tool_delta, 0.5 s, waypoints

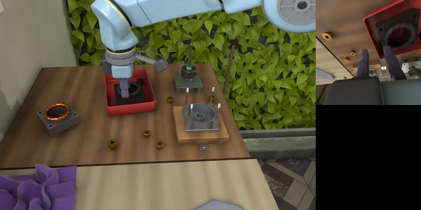R -78 378 515, 1 100 0, -2 0 100, 29. Camera 463, 0 63 77, 100 -1 0

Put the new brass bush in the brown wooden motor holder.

R523395515499501500500
